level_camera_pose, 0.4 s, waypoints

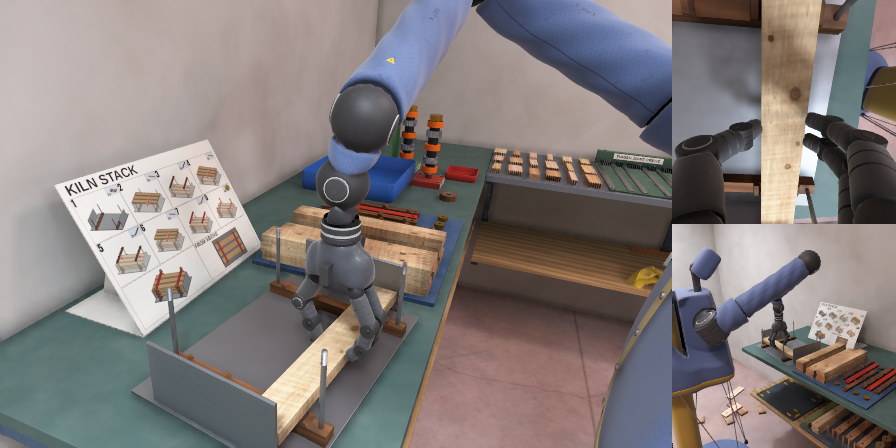R 22 456 607, 1 100 -1, 88 -2 -48, 52, tips 0 -39 176, 15 36 178, -15 36 178. Base. Camera 1372, 2 39 92, 100 -5 0
R506614402501600499588498452052t500500500i500500500m500500500 B500500500

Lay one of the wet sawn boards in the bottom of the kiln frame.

R506616402501600499588498452058t500496500i500504500m500504500
